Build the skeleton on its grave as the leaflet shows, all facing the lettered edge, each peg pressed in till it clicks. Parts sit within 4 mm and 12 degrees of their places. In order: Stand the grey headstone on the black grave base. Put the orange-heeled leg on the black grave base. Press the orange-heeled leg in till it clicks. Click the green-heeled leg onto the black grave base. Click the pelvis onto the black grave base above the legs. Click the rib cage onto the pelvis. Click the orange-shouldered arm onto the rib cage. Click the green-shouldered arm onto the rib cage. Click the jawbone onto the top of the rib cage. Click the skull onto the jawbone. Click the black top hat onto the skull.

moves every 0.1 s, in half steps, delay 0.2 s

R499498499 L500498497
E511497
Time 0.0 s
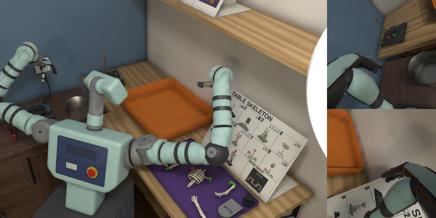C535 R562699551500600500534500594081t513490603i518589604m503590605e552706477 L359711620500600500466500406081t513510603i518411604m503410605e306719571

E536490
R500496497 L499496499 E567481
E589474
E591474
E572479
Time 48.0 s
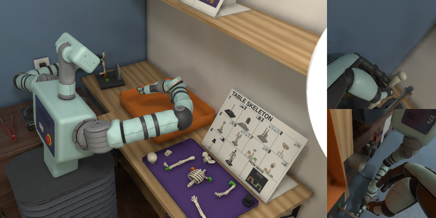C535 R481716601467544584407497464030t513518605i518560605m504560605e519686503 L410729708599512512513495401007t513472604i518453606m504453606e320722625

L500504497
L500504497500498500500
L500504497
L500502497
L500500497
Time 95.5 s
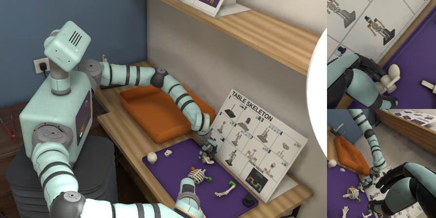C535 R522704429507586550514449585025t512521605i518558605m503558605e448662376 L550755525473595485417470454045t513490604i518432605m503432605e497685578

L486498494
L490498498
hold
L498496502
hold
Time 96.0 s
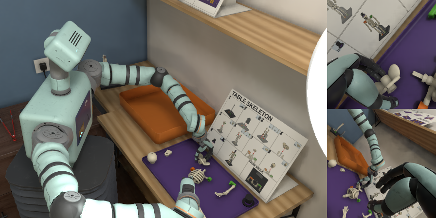C535 R522704429507586550514449585025t512521605i518558605m503558605e448662376 L546755523473595485417469454045t513490604i518432605m503432605e497685578

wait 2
L502500504t500498500i500501500
L506504508498502500500t500493500i500504500m500502500
L506508508t500497500i500502500
L504510506500502500500t500497500i500502500
L502506504t500501500m500502500
L498502502m500501500
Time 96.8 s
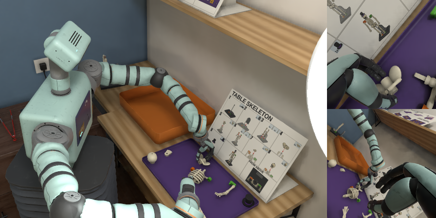C535 R522704429507586550514449585025t512521605i518558605m503558605e448662376 L548757524473595485416469455039t513486604i518435605m503433605e497686578

hold
hold
Lt500498500i500502500m500503500
Lt500495500i500504500m500505500
Li500504500m500505500
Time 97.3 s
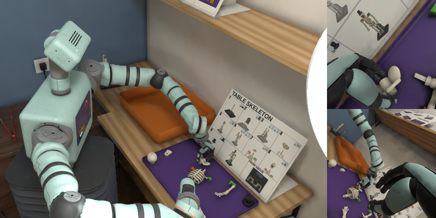C535 R522704429507586550514449585025t512521605i518558605m503558605e448662376 L548758524473595485416469455039t513487604i518435605m503434605e497687578

Lt500496500i500504500m500505500
Lt500496500i500504500m500505500
Li500504500m500505500
Lt500501500i500504500m500499500
Lt500496499i500502499m500501499
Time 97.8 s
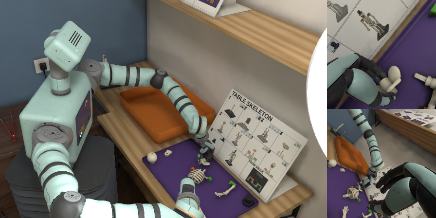C535 R522704429507586550514449585025t512521605i518558605m503558605e448662376 L548758524473595485416469455028t513482604i517441605m503441605e497687578

Lt501490498i500504499m500503499
Lt501485497i500506499m500505499
Lt501487497i500507499
Lt501487497i500508498m500505498
Li500509498m500506498
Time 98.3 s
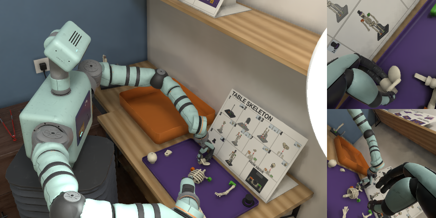C535 R522704429507586550514449585025t512521605i518558605m503558605e448662376 L548758524473595485416469455025t513480604i518442605m503442605e497687578

hold
hold
L498492502
L498480502
L498460502
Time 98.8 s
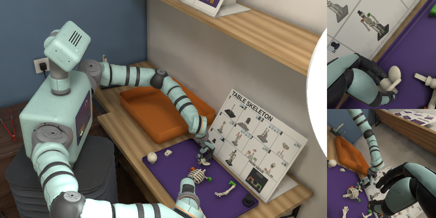C535 R522704429507586550514449585025t512521605i518558605m503558605e448662376 L548758524473595485416469455025t513480604i518442605m503442605e497687578

L498442502
L496426502
L498412502
L498412502
L498420502
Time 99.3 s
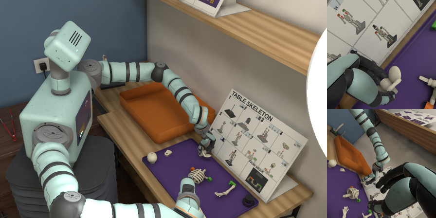C535 R522704429507586550514449585025t512521605i518558605m503558605e448662376 L548743524473595485416469455025t513480604i518442605m503442605e497680580

L498438502
L498458502
L498478502
hold
hold
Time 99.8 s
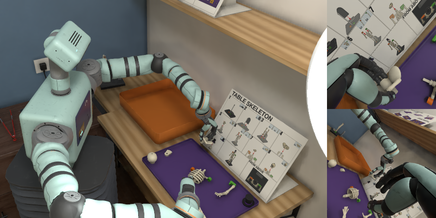C535 R522704429507586550514449585025t512521605i518558605m503558605e448662376 L548727524473595485416469455025t513480604i518442605m503442605e497669582

hold
B500500503
B499502511
B498505523
B498507535
B497509546
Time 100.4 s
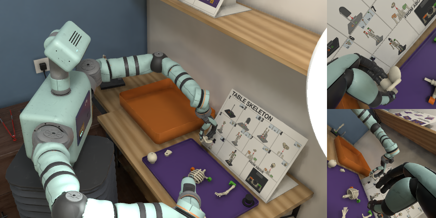C535 R523704431507586550512449585025t512521605i518558605m503558605e450662377 L548727526473595485417469454025t513480604i518442605m503442605e496669583

B496511555
B496512563
B495513569
B495513572
B495514574
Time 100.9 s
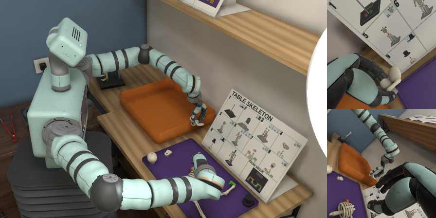C535 R533704460497586551496449586025t512521605i518558605m503558605e471661393 L539727558476595480427469439025t513480604i518442605m503442605e477669604

B495514574
B495513571
B495513567
B495512560
B496510551
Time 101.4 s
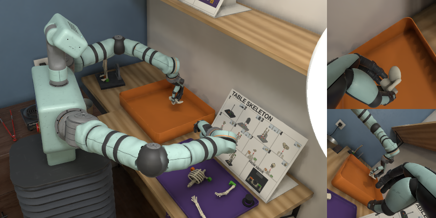C535 R537704509482586547470449581025t512521605i518558605m503558605e500662429 L513727604483595474449469420025t513480604i518442605m503442605e437669631

B497508542
B498505531
B499503518
B500501507
hold
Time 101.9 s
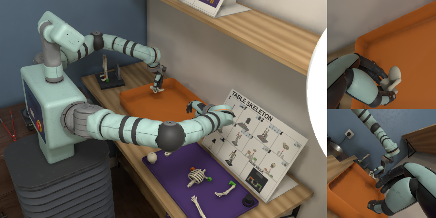C535 R532704534475586544458450575025t512521605i518558605m503558605e508662446 L494727624488595471462469413025t513480604i518442605m503442605e418669637

hold
hold
Lt500488497i499509497m501505498
hold
hold
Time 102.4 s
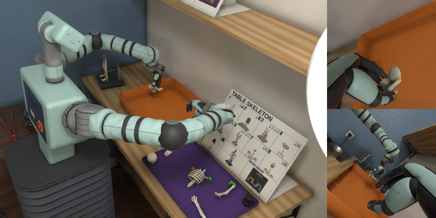C535 R532704535474586544457449575025t512521605i518558605m503558605e509662448 L493727625488595471463469412025t513480604i518442605m503442605e417669637

hold
L497496500
L495492503498500496500
L491486511493502492500
L487480520485502483500
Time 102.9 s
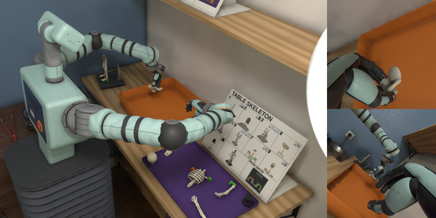C535 R532704535474586544457449575025t512521605i518558605m503558605e509662448 L493726625489595471463469412025t513480604i517443605m504443605e416669638

L480474528480502471500
L474474530477504464500
L467474532478504460500
L459474536482502455500
L452474541487500452500
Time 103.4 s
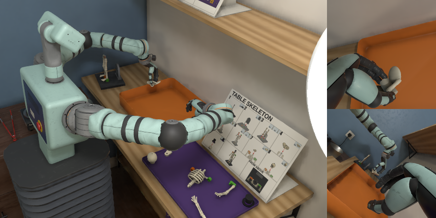C535 R532704535474586544457449575025t512521605i518558605m503558605e509662448 L488720632513588454451465420025t513480604i517443605m504443605e397672647

L447474545494498452500
L443476546502496453500
L440480550508494455500
L439482554514492457500
L438482563519490459500
